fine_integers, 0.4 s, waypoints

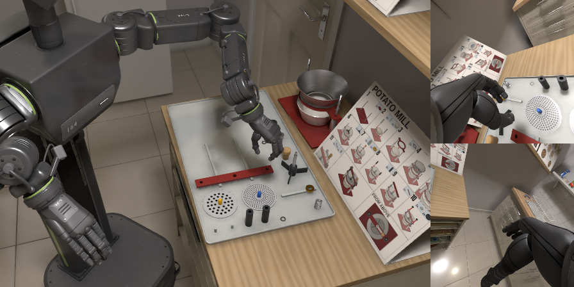R 403 -304 316, 0 0 -100, 100 0 0, 81, tips 13 -10 103, 18 89 104, 3 90 105, -11 90 102, -24 88 86. L 535 215 160, 0 0 -100, -100 -6 0, 28, tips 13 -19 104, 20 -60 105, 5 -59 105, -8 -34 55, -18 -33 50. Base. Camera 838 -563 1012, -36 61 -70, 86 51 0
40300,-30359,31612,-22176,-22184,-1,8060,1255,-1038,10328,1774,8900,10427,331,8963,10528,-1054,8991,10218,-2367,8784,8576,53507,21481,16043,-22821,21581,19,2794,1280,-1899,10428,1998,-5957,10510,513,-5949,10511,-797,-3419,5514,-1762,-3257,5008,0,0,0

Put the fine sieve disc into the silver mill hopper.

40027,-29917,31844,-22217,-22214,30,8060,1252,-1034,10329,1776,8898,10428,330,8961,10529,-1056,8989,10218,-2367,8783,8577,53266,21901,16095,-22838,21586,-53,2768,1292,-1906,10429,2029,-5912,10503,512,-5867,10493,-799,-3423,5518,-1744,-3257,5018,912,-1343,-354
